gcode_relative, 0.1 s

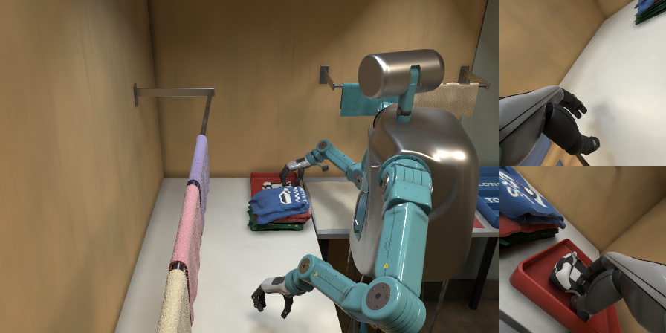R 408 -526 34, 26 6 -96, 94 21 27, 22, tips 15 28 124, 21 65 125, 4 65 125. L 350 270 69, 5 -1 -100, -96 27 -5, 50, tips 15 -14 124, 21 -79 126, 4 -79 125. Base. Camera 220 1208 986, 18 -88 -45, -98 -21 0

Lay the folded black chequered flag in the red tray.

T1 G91 G1 X0.1 Y-0.1 Z4.9 A-0.2 B0.9 C0.0 S27.0
T1 M100 (thumb) -0.1 -1.7 -0.1
T1 M100 (index) 0.0 2.4 0.3
T1 M100 (middle) 0.0 1.2 -0.2
T2 G91 G1 X0.0 Y0.0 Z0.0 A0.0 B0.0 C0.0 S49.7
